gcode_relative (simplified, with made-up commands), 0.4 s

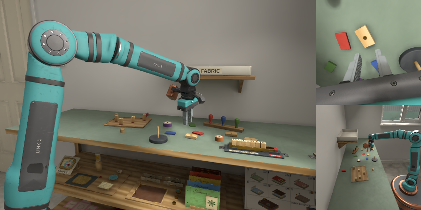R 586 -444 888, 17 1 -99, -88 45 -15, 30. Base. Camera -366 -519 1163, 95 22 -20, 23 -97 -1

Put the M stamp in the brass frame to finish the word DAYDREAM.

G91 G1 X40.4 Y98.0 Z-0.2 A2.6 B0.3 C-11.2 S29.9
